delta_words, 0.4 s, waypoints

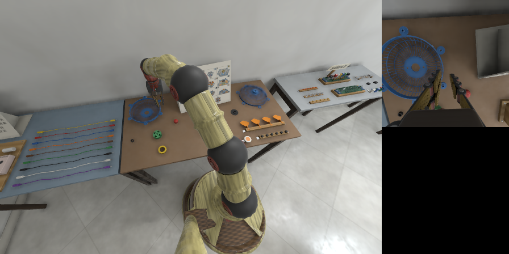R -216 687 609, 1 100 -1, 98 -1 20, 24. Base. Camera 788, 0 86 51, 100 -1 0

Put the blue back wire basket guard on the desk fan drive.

R left 9 down 50 away 11 ccw 1 tipleft 1 B500500500
